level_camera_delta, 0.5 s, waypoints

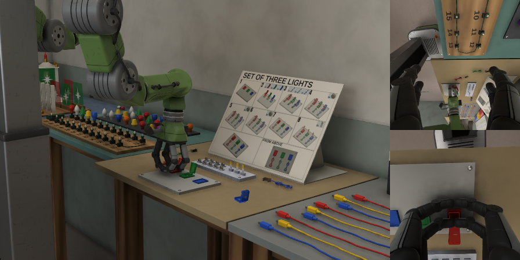R -75 480 1624, -8 100 -6, -61 0 79, 0, tips 18 -7 131, 18 5 131, -18 5 125, -18 -7 126. L -267 288 1927, 21 93 -31, 82 0 57, 126, tips 18 74 147, 18 -74 147, -18 -74 147, -18 74 147. Base. Camera 489, 0 21 98, 100 0 0

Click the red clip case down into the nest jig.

R501481498497500504531t500484500i500518500m500523506r500480506 L504501503500500500500 B500500500
